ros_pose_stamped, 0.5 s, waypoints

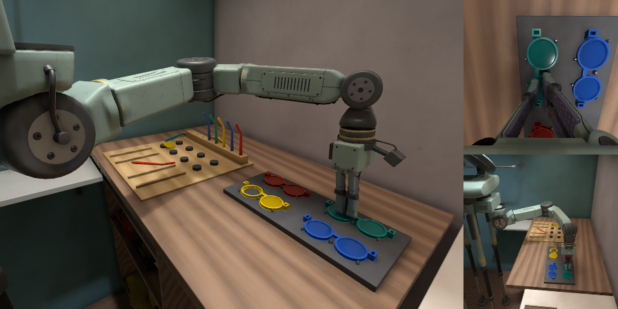R 703 -256 842, -1 -11 -99, -100 5 0, 7. Base. Camera 207 -403 1135, 64 67 -37, 73 -68 3
pose: {position: {x: 0.7027, y: -0.2557, z: 0.8424}, orientation: {x: 0.689, y: -0.722, z: 0.036, w: 0.038}}
gripper: {position: 0.0066}
base: {forward: 0.0000, left: 0.0000, turn_left: 0.000}

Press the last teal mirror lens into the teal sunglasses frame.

pose: {position: {x: 0.7036, y: -0.2616, z: 0.8404}, orientation: {x: 0.688, y: -0.721, z: 0.055, w: 0.058}}
gripper: {position: 0.0003}
